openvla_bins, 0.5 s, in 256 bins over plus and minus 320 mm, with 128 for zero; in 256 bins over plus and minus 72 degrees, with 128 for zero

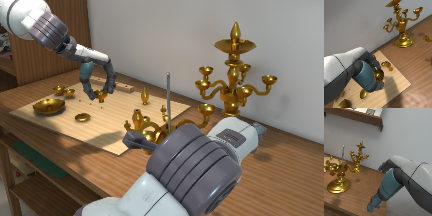R 105 108 675, 5 56 83, 64 -66 40, 119, tips 21 -14 152, 30 130 154, 6 130 155. L -197 -55 1231, 10 89 44, -70 38 -60, 42, tips 22 -26 153, 34 -89 155, 9 -88 155. Base. Camera 664, -3 -91 -42

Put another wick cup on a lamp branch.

128 128 128 128 128 128 255 128 128 128 128 128 128 128 128 128 147 134 84 128 128 127 57 128 128 128 128 128 128 128 128 128 128 128 128
